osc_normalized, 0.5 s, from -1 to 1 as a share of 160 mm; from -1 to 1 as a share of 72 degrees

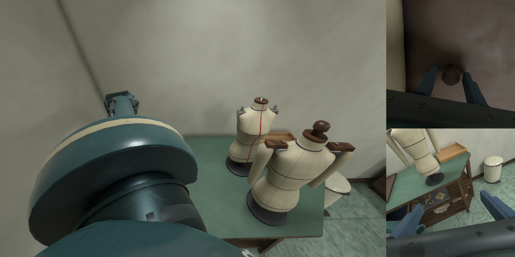R 320 -315 977, 57 71 -42, 75 -66 -9, 110. L 73 749 752, 0 0 -100, 88 -47 0, 48. Base. Head 61 37. Camera 72 76 1375, 39 70 -60, 87 -49 0

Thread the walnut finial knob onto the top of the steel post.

[0.000, 0.000, 0.000, 0.000, 0.000, 0.000, -1.00, 0.000, 0.000, 0.000, 0.000, 0.000, 0.000, 1.00, 0.000, 0.000, 0.000, 0.000, 0.000]
